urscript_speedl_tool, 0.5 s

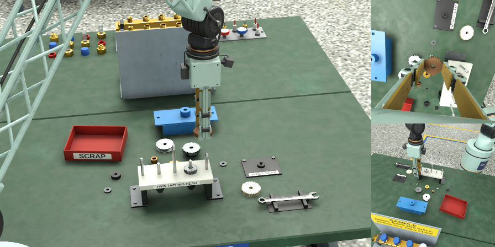R 21 983 1415, -1 100 -2, 12 -2 -99, 51. Base. Camera 1137, -2 57 82, 100 3 0

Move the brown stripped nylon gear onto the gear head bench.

speedl(in_tool([0.108, -0.120, 0.152, 0.00, 0.00, 0.00]), a=5)
rq_move(195)
set_base([0.000, 0.000, 0.000])
